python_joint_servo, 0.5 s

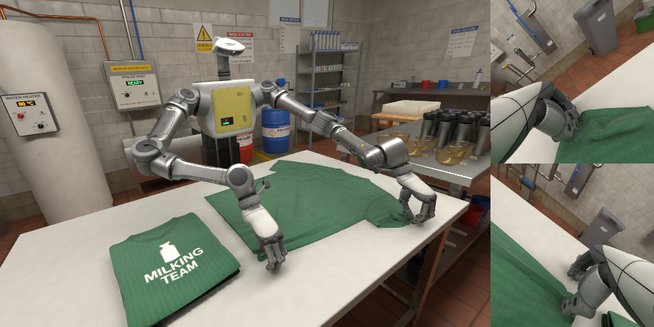R joints 54 48 -65 88 37 -57 61, 767 -243 838, 1 0 -100, 100 2 1, 46, tips 13 16 134, 25 79 135, 6 79 135, -11 79 131. L joints 64 25 -52 41 44 -50 32, 892 243 835, 0 1 -100, -100 -2 0, 0, tips 18 -46 131, 25 -62 134, 7 -61 134, -11 -58 131. Torso joints 715. Base. Camera 1156 -512 1308, -82 44 -37, 50 86 -7
right.servo_j([0.936, 0.833, -1.131, 1.544, 0.649, -1.001, 1.067])
right.gripper.move(0.046)
right.move_thumb(0.013, 0.016, 0.134)
right.move_index(0.025, 0.079, 0.135)
right.move_middle(0.006, 0.079, 0.135)
right.move_ring(-0.011, 0.079, 0.131)
left.servo_j([1.110, 0.432, -0.908, 0.715, 0.773, -0.869, 0.566])
left.gripper.move(0.000)
left.move_thumb(0.018, -0.046, 0.131)
left.move_index(0.025, -0.062, 0.134)
left.move_middle(0.007, -0.061, 0.134)
left.move_ring(-0.011, -0.058, 0.131)
torso.move(0.715)
base.move(0.000, 0.000, 0.000)

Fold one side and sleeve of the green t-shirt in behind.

right.servo_j([0.985, 0.835, -1.137, 1.521, 0.697, -1.008, 1.044])
right.gripper.move(0.040)
right.move_thumb(0.014, 0.022, 0.134)
right.move_ring(-0.011, 0.080, 0.131)
left.servo_j([1.110, 0.431, -0.909, 0.712, 0.773, -0.867, 0.564])
left.move_thumb(0.018, -0.054, 0.128)
left.move_index(0.024, -0.056, 0.132)
left.move_middle(0.007, -0.059, 0.133)
